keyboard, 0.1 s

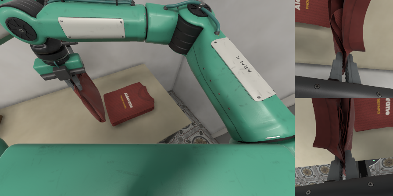R -273 290 252, -9 100 -4, 89 10 45, 7. L -374 291 442, -9 99 -4, -89 -10 -45, 7. Base. Head 0 55. Camera 1484, 0 82 57, 100 0 0

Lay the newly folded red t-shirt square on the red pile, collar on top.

R> d3 f2 s1 x7 L> d3 f2 x7
